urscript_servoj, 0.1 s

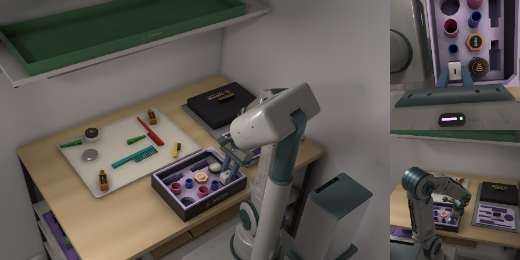R joints 15 -3 -16 142 19 52 46, 297 -75 57, 0 31 -95, 100 0 0, 29. Torso joints 355. Base. Camera -473 721 1145, 60 -49 -63, -61 -79 4
servoj([0.2667, -0.0580, -0.2706, 2.4720, 0.3239, 0.9137, 0.8103])
rq_move(188)
set_torso([0.355])
set_base([0.000, 0.000, 0.0000])

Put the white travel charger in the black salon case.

servoj([0.2656, -0.0449, -0.2711, 2.4822, 0.3340, 0.8929, 0.7988])
rq_move(255)
set_base([0.000, 0.000, -0.0003])
